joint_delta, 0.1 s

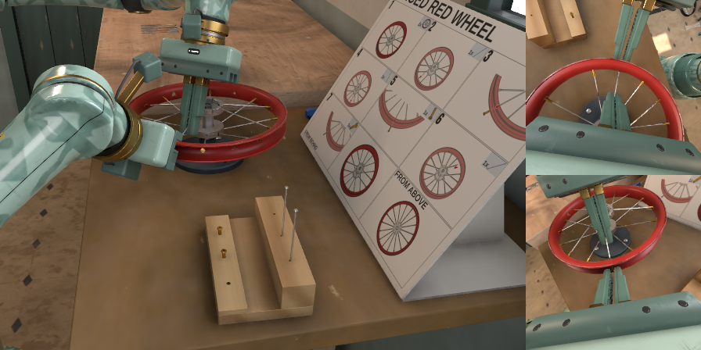R joints 60 6 -40 95 -143 94 125, 534 91 68, 9 78 -61, 99 -11 -1, 5. L joints 92 45 -70 96 -112 103 101, 541 168 78, -4 -41 -91, -100 10 0, 0. Torso joints 223. Base. Camera 806 -489 406, -19 84 -50, 97 24 3

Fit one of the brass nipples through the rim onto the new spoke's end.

R497502501502503498498495 L500498500500500500500499 B500500500
